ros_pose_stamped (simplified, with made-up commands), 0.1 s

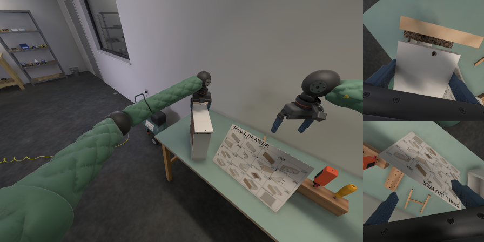R 560 -472 421, 0 0 -100, 0 100 0, 110. L 870 -133 328, 7 0 -100, 0 -100 0, 100. Base. Camera 151 -8 801, 78 0 -62, 0 -100 0
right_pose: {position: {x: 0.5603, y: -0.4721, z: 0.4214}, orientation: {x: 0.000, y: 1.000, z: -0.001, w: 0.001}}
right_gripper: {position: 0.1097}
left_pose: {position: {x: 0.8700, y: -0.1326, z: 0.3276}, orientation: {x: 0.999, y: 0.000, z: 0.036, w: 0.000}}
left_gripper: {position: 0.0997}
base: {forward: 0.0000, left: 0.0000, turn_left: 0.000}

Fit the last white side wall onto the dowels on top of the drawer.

right_pose: {position: {x: 0.5616, y: -0.4713, z: 0.4215}, orientation: {x: 0.000, y: 1.000, z: -0.001, w: 0.001}}
right_gripper: {position: 0.1100}
left_pose: {position: {x: 0.8704, y: -0.1317, z: 0.3288}, orientation: {x: 0.999, y: 0.000, z: 0.033, w: 0.000}}
left_gripper: {position: 0.0896}
